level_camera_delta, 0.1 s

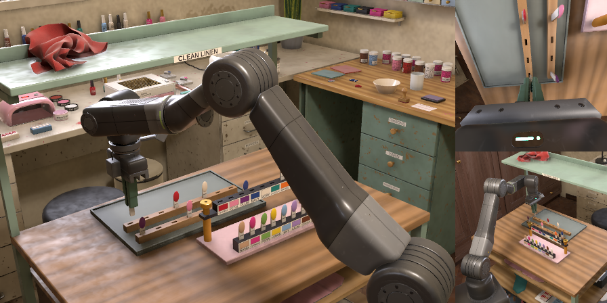R -240 620 1178, 0 100 0, 59 0 -80, 5. Base. Camera 706, -1 39 92, 100 3 0

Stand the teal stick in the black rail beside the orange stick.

R533480505500500500495 B500500500
